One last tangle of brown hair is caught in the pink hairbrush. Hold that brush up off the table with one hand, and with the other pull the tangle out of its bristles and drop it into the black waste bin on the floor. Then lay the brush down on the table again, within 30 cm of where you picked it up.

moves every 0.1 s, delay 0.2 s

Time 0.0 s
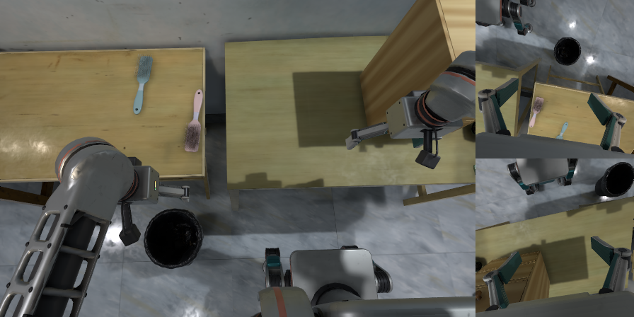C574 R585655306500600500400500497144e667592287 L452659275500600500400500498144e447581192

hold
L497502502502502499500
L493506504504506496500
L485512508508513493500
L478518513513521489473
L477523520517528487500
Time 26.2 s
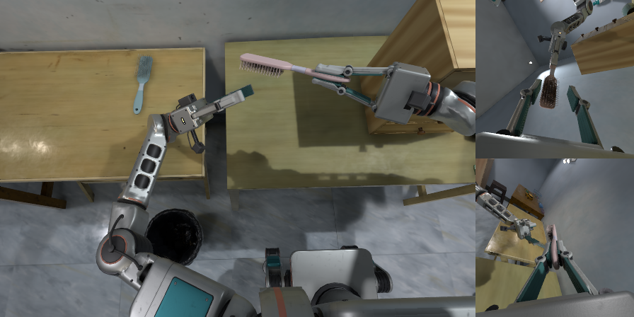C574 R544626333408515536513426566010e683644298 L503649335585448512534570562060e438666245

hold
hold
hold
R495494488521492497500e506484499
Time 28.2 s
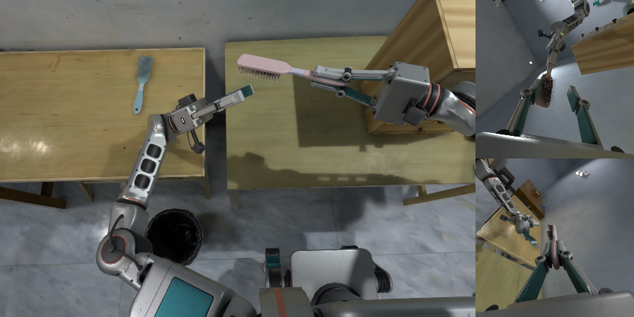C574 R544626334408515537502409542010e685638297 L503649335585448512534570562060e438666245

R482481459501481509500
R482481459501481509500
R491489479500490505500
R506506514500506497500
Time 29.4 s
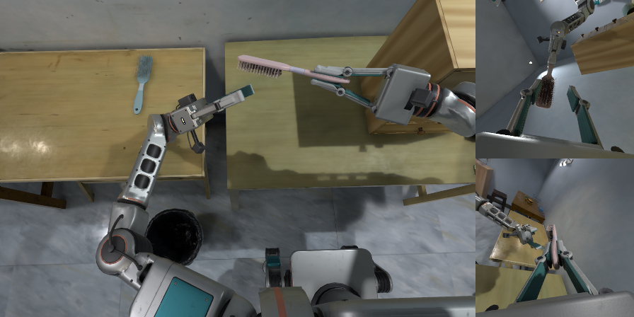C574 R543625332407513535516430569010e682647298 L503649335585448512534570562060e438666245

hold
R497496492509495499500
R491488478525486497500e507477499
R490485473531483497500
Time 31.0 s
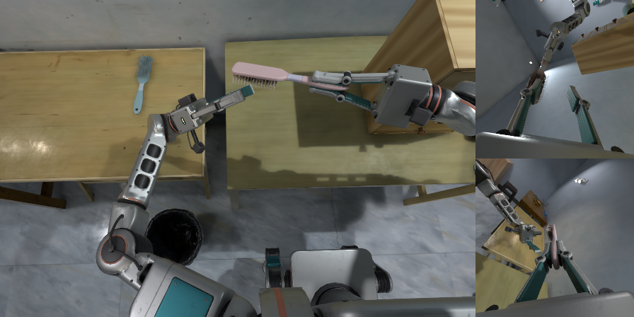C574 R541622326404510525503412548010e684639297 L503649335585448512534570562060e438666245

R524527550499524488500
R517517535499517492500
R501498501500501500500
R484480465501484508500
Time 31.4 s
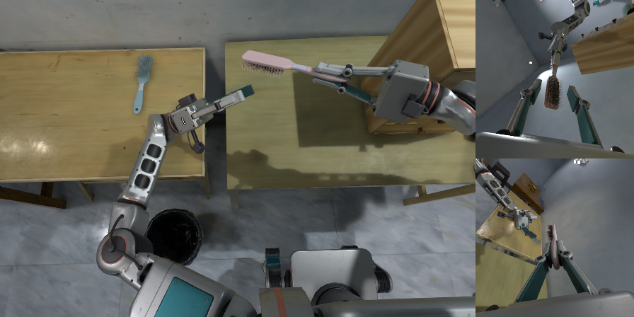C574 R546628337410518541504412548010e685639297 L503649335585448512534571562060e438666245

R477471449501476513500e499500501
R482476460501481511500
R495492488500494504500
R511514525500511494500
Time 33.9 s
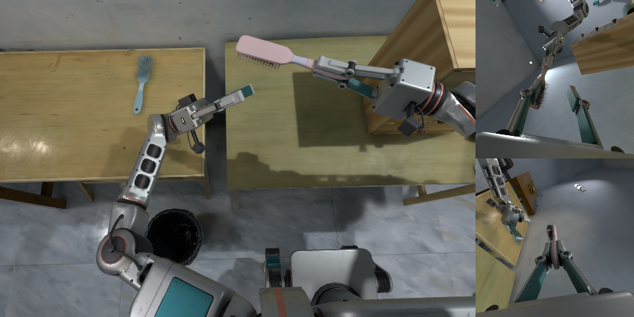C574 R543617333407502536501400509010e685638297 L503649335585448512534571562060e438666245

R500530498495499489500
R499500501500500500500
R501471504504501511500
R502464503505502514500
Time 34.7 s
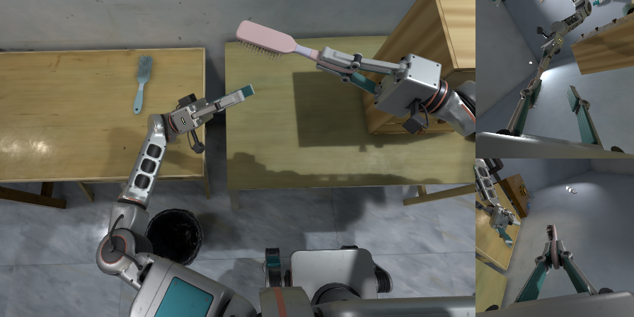C574 R543613333407497536507401508010e683641298 L503649335585448512534571562060e438666245

R501471504504501512500e494524502
R502465504505501514500
R501498499500500501500
R500535496495499486500
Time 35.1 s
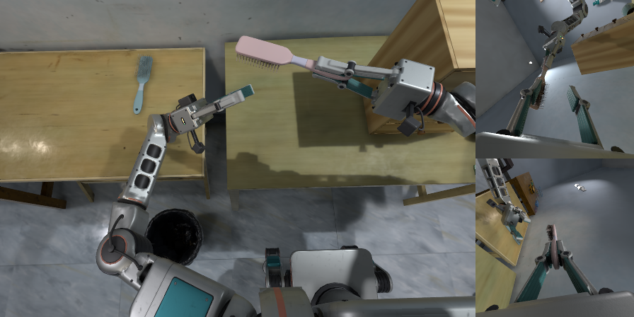C574 R543617333407502535502400510010e685637297 L503649335585448512534571562060e438666245

R499531498496499488500
R500500501500500500500
R501470504504501511500
R503465504502502515500
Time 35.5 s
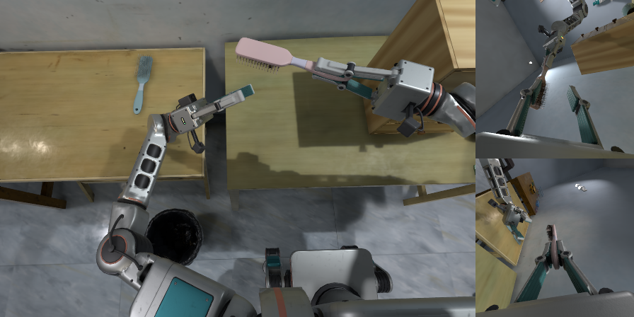C574 R542621332407506535497401511010e685635297 L503649335585448512534570562060e438666245

R502499501482502508500e496518501
R501537497459501499500
R500545495445501501500
R500530496444502507500
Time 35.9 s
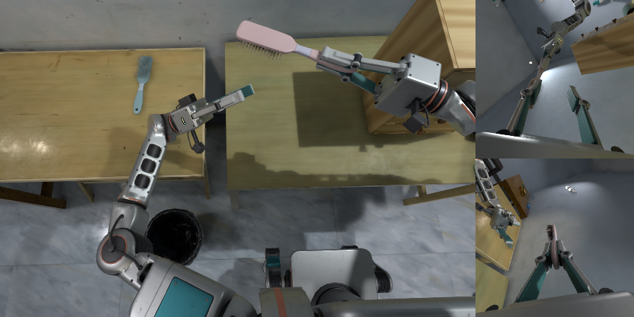C574 R543613333407497536508401513010e684641298 L503649335585448512534571562060e438666245

R500513498460503509500
hold
R500500500
hold
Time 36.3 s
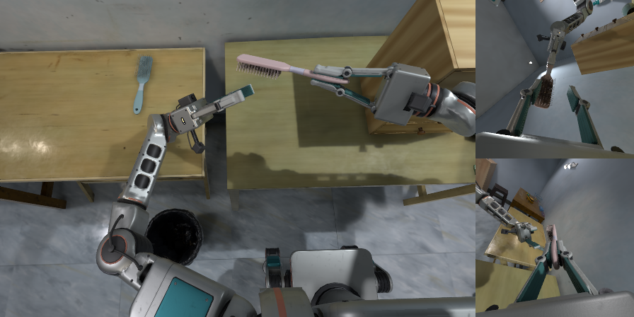C574 R543625332407514534513426566010e682645298 L503649335585448512534571562060e438666245

hold
hold
R502486507520501499500
R503471511541502497500e504490500
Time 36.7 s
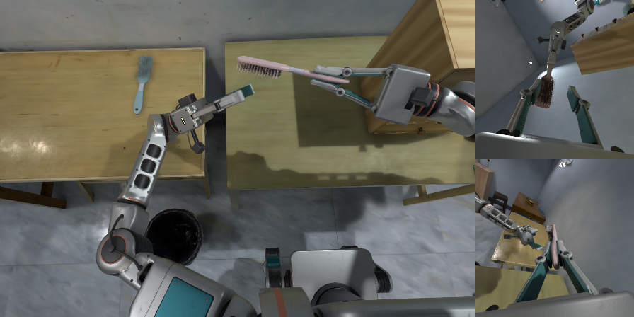C574 R543625332407514534516431570010e682646298 L503649335585448512534570562060e438666245

R502458508557502497500e505489500
R500460499558500496500e504492500
R498497492538496487500e509477498
R498534491515495479500e511458496
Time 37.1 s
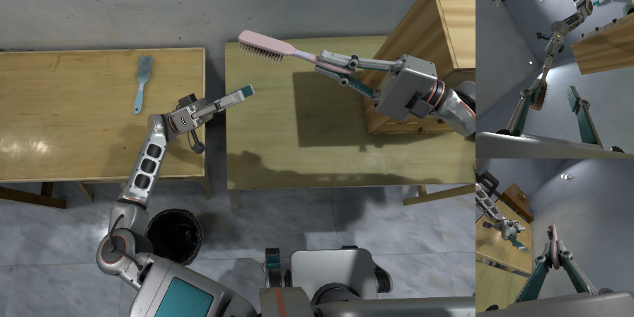C574 R544616335408500539514407533010e683643298 L503649335585448512534570562060e438666245

R499530496503497485500e508470497
R500500500501499499500e500497500
R501471504504501511500e494524502
R502465503505502514500
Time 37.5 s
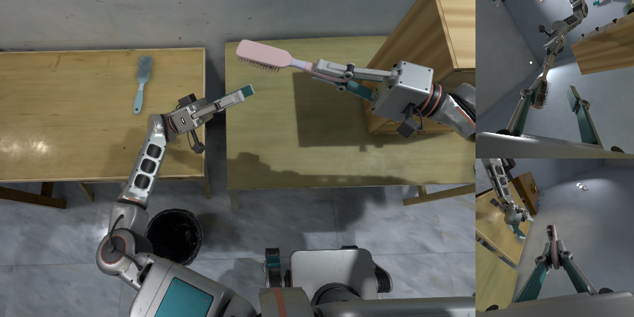C574 R543621332407506535497401511010e685635297 L503649335585448512534570562060e438666245

R501498499500500501500
R500534496495499487500
R500530498496499488500
R500501501500500500500
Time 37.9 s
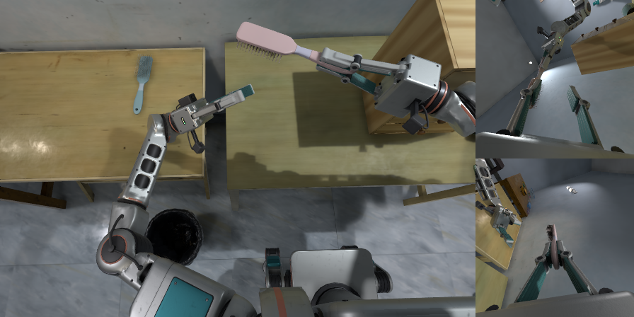C574 R543615333407499536505400508010e684640298 L503649335585448512534570562060e438666245

R501471504504501511500
R502465504505501514500e492528502
R501499500500500501500e502498500
R500534496495499487500
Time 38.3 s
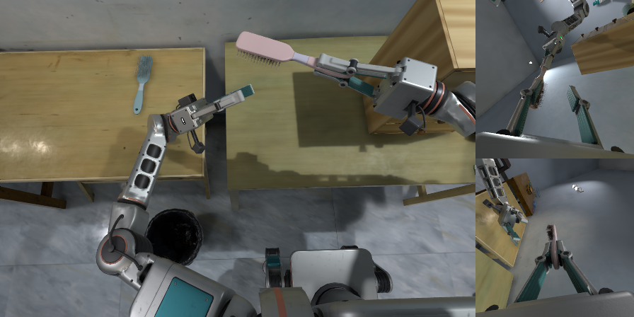C574 R543615333407500536504400509010e685637297 L503649335585448512534571562060e438666245

R500530497495499488500
R500500501500500500500
R501471504504501511500
R502465504505502514500
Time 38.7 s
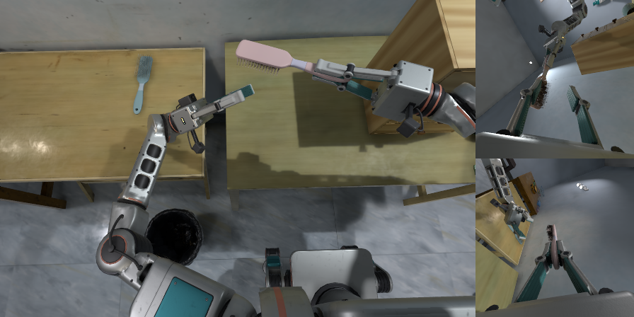C574 R543621332407507535497401511010e686634297 L503649335585448512534570562060e438666245

R501499500500500501500
R500535496495499486500e507468496
R500530497496499488500e507471496
R500500501500500500500e500496499
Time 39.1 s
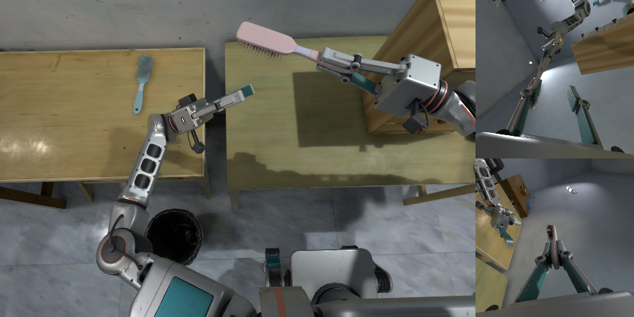C574 R543615333407499536505401509010e684640298 L503649335585448512534570562060e438666245

R501471504504501512500e494524502
R502465504505502514500
R501499500500500501500
R500534496495499486500
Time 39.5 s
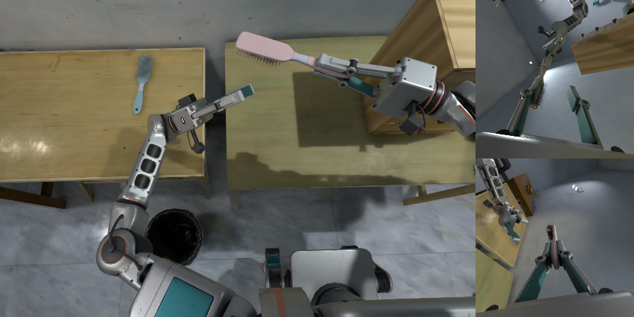C574 R543615333407499536504400509010e685636297 L503649335585448512534571562060e438666245

R500529498496499488500
R500500501500500500500
R501471504504501512500
R502465504502502516500
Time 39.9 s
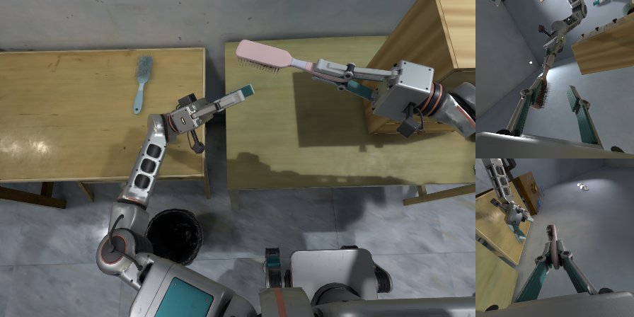C574 R543621332407507535497401511010e686633297 L503649335585448512534570562060e438666245

R502499501482502508500e497517501
R501537497459501499500
R500545495445501500500
R500531496444502507500
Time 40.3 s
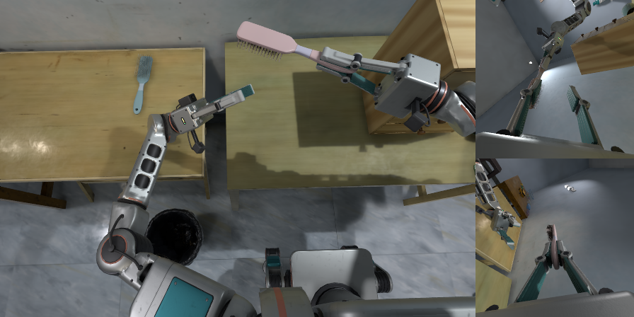C574 R543615333407498537509402519010e684641298 L503649335585448512534570562060e438666245

R500512498460503509500
hold
hold
hold
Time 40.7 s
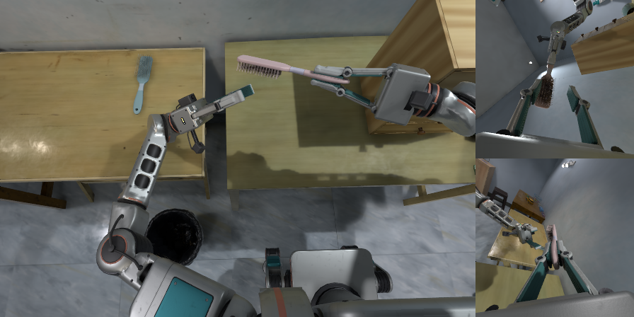C574 R543625332407514534515428568010e683643298 L503649335585448512534571562060e438666245

hold
R500500500500500500500
R501493503510501500500
R502480510527502499500
R503466512543503499500
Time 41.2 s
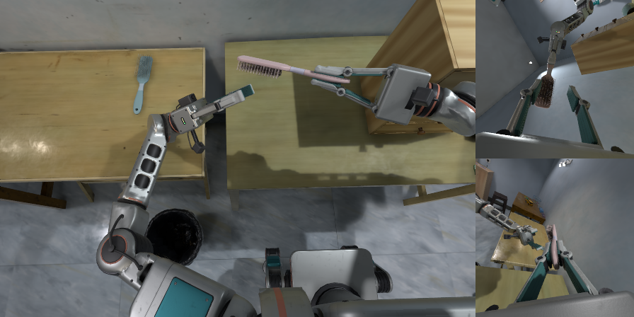C574 R543625332407514535516430570010e683645298 L503649335585448512534570562060e438666245

R502456507553502499500
R500476498544499494500e504490500
R497519490522494482500e510465498
R497536491506495481500e510461497
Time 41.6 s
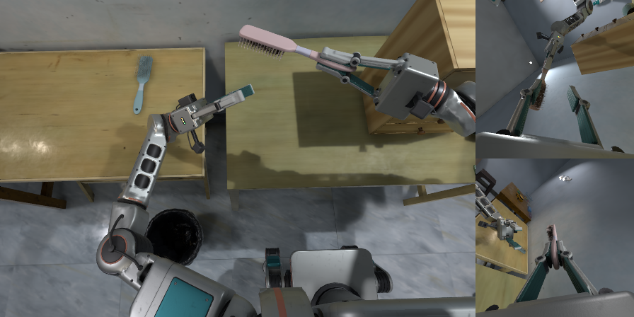C574 R544614335408497539516406531010e683644298 L503649335585448512534570562060e438666245

R499515497501498492500e504483498
R501483503503501506500e497511501
R503462507505503515500e491532503
R502480504503502509500e496519502
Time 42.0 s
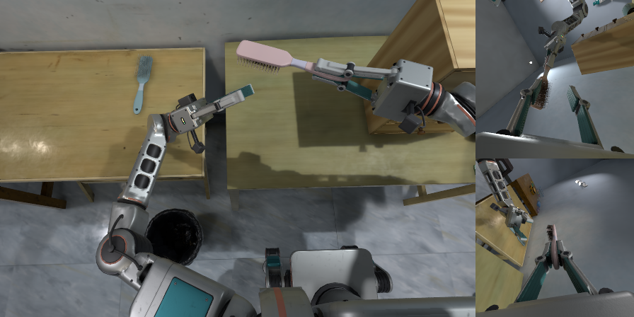C574 R543620333407506536501402519010e685635297 L503649335585448512534570562060e438666245

R499521496497499492500e505482498
R499536493495497486500
R499516497497499494500
R501485504501501506500
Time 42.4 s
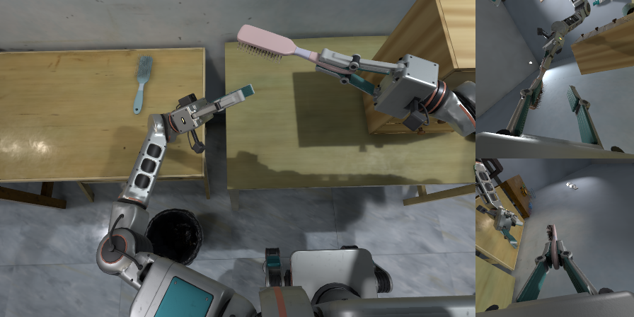C574 R543617333407502537505402517010e684640298 L503649335585448512534570562060e438666245

R503464508505503515500
R503479503504502508500
R500520495497499492500
R499536494495497486500e509464496
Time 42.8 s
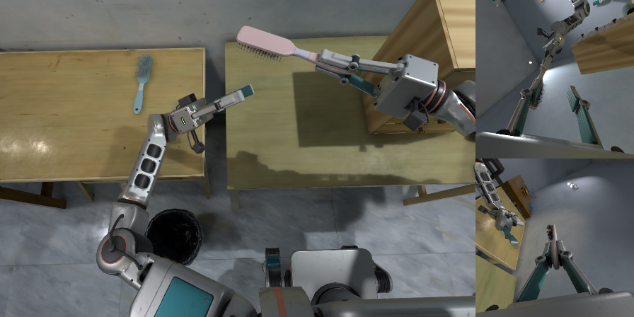C574 R543614334407497537509402516010e684639297 L503649335585448512534571562060e438666245

R499516498497499494500
R501484504502501506500
R503463507506503515500
R503478505496503512500
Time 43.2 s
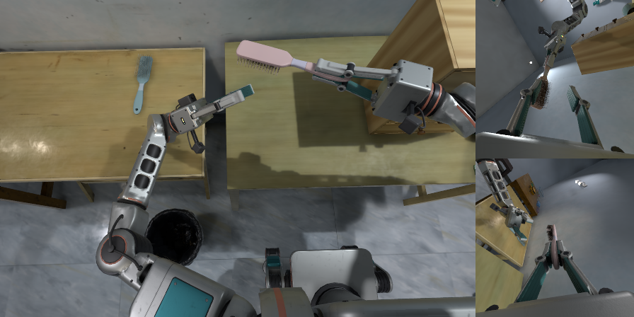C574 R543620332407506536501402519010e685635297 L503649335585448512534570562060e438666245

R501518497475500502500
R499544492457498497500e503491499
R499540493449499502500
R499521496456502506500
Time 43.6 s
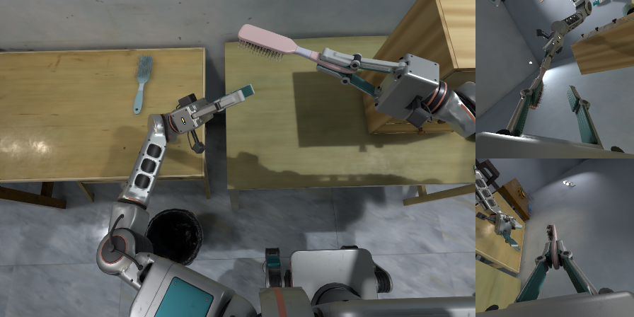C574 R544617333407502537511405531010e684642298 L503649335585448512534570562060e438666245

R500507498472502506500
R500501499
hold
hold
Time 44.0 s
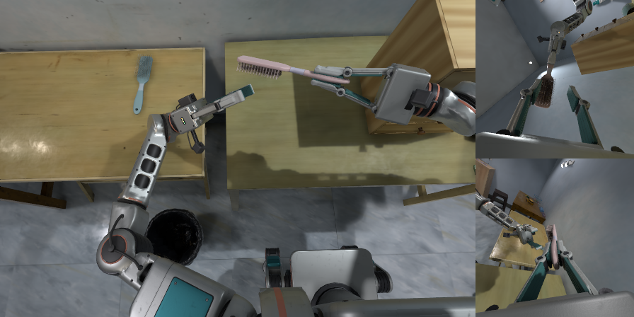C574 R543625332407514534515429569010e683643298 L503649335585448512534570562060e438666245

hold
R497494494508497500500
R494490489514494501500
R494490489514494501500
R498496495508497500500
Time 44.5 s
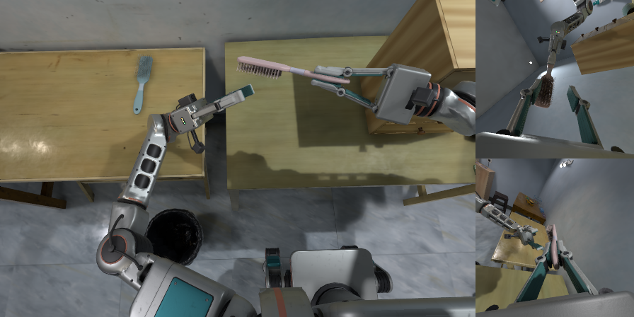C574 R543625332407513534515429569010e683644298 L503649335585448512534570562060e438666245

R505508510502504495500
R511518522499510491500
R511517522499510492500
R506509512499506496500
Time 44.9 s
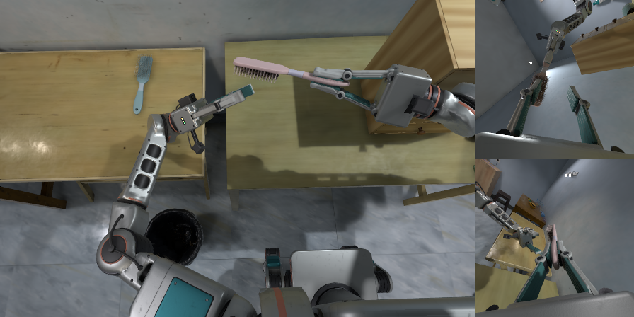C574 R542623330406510531512422561010e683643298 L503649335585448512534570562060e438666245

R497494493501497503500
R489482478501490508500
R489482478501490508500
R495490489501494504500
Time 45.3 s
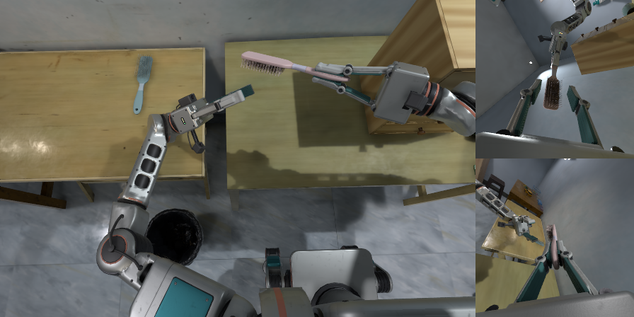C574 R544627334409516538512421561010e684641297 L503649335585448512534570562060e438666245

R504506508500503498500
R510517521498510493500e503493500
R507513515492508497500
R501501502487503504500
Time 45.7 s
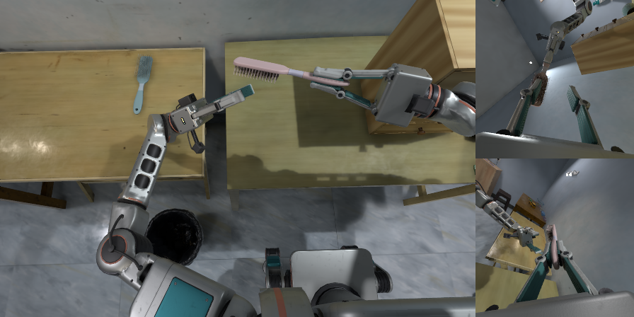C574 R542623330406511531511421561010e683642298 L503649335585448512534570562060e438666245

R497495494488500507500
R497495495493499505500
hold
hold
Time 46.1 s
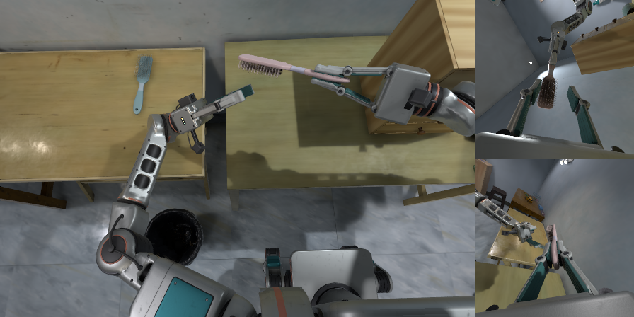C574 R543625333408514536515429568010e683643298 L503649335585448512534570562060e438666245

hold
R503487508513503501500
R505472515527505502500
R506458516538506504500
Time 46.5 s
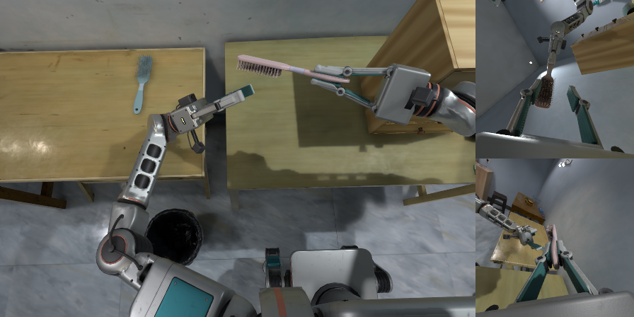C574 R543625332407513535516430570010e683644298 L503649335585448512534570562060e438666245

R505459510539505503500
R499494496525498493500
R495533484508492482500e514453496
R495533487499494485500e512459497
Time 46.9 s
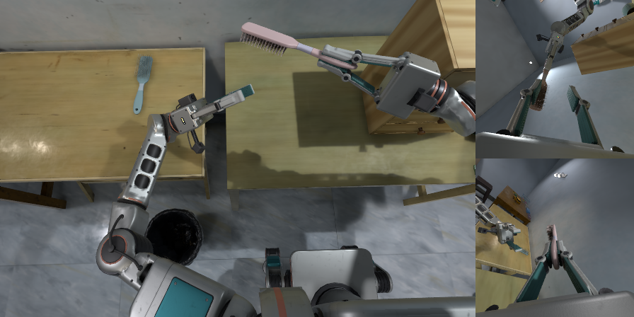C574 R545614337409498542521411541010e682645298 L503649335585448512534570562060e438666245

R500505499500499497500e503488499
R504475510504504510500e494520502
R506461515506506515500e489536502
R503488504502502505500e498512501
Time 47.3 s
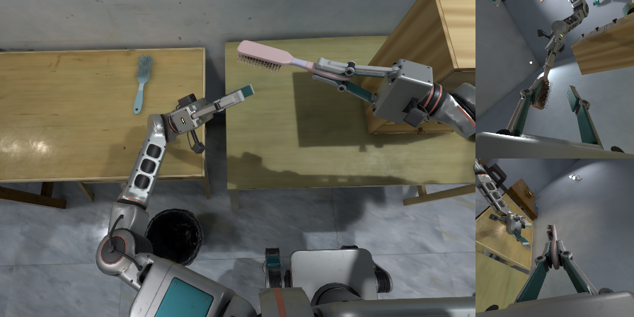C574 R543620333407506537507406534010e685636297 L503649335585448512534570562060e438666245

R497528489495496489500
R496537487494495486500
R499511497498498496500
R503479508503503508500
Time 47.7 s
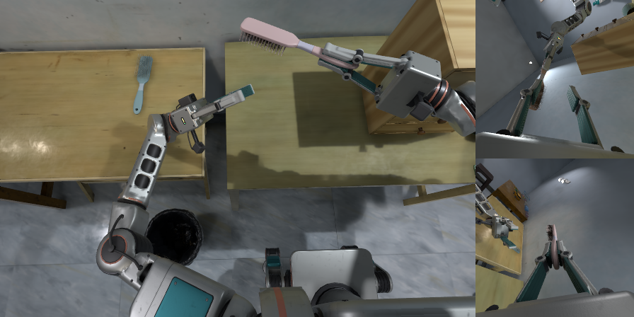C574 R544616335408500539514406532010e684640298 L503649335585448512534570562060e438666245

R506460514506506515500
R504481507503503508500
R498521492497497492500e507478497
R496539487494494485500
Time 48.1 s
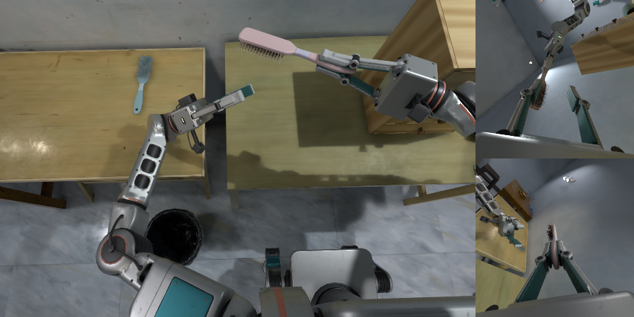C574 R544615335408499539515406532010e684640298 L503649335585448512534570562060e438666245

R498518494497498493500
R502486507502502505500
R506464515506506514500
R506472510501505513500
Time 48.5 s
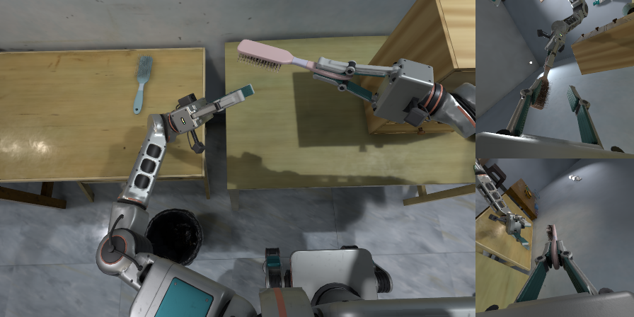C574 R543621333407507537507406535010e685635297 L503649335585448512534570562060e438665245

R501507496486500503500
R496541485472495493500e507475498
R495544485465494494500e507473498
R497528491465498501500e502488499
